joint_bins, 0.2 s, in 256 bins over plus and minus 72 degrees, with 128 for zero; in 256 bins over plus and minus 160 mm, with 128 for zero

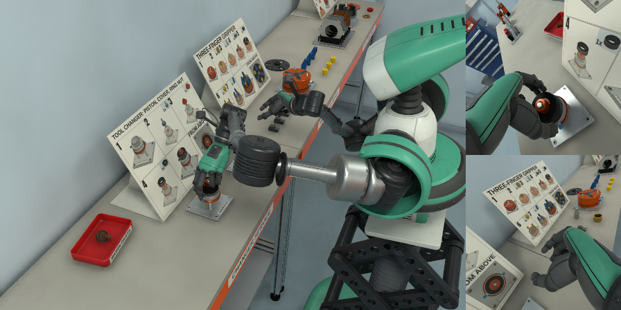R joints 35 20 -39 135 -25 -115 115, 489 -137 168, 76 22 -62, 27 -96 0, 26, tips 15 18 124, 15 76 125, 6 43 74, -10 40 66, -21 39 60. L joints 112 29 -111 93 80 -105 144, 525 178 82, 1 0 -100, -12 -99 -1, 67, tips 15 -6 124, 23 -87 125, 6 -88 125, -10 -41 66, -21 -39 60. Torso joints 232. Base. Camera 16 1073 966, 35 -72 -60, -90 -43 0

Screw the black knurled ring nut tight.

128 128 128 128 128 128 128 69 128 128 128 128 128 128 128 128 128 128 128 128 128 128 128 129 129 128 131 126 130 125 146 128 121 128 128 134 128 128 134 128 128 128 128 128 128 128 128 128 128 128
